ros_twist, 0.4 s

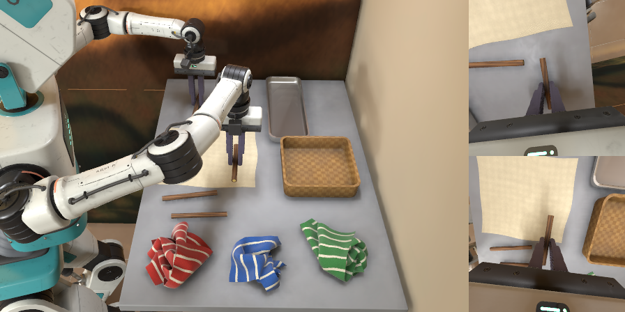R 542 -51 82, -1 0 -100, 93 -37 0, 14. L 537 328 16, -1 0 -100, -91 42 1, 15. Base. Camera 249 -898 938, 24 69 -68, 95 -32 0

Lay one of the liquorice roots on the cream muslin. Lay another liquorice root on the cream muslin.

right_twist: {linear: {x: -0.036, y: 0.174, z: -0.061}, angular: {x: -0.01, y: 0.01, z: 0.02}}
right_gripper: {position: 0.011}
left_twist: {linear: {x: 0.000, y: 0.000, z: 0.000}, angular: {x: 0.00, y: 0.00, z: 0.00}}
left_gripper: {position: 0.010}
cmd_vel: {linear: {x: 0.000, y: 0.000}, angular: {z: 0.000}}
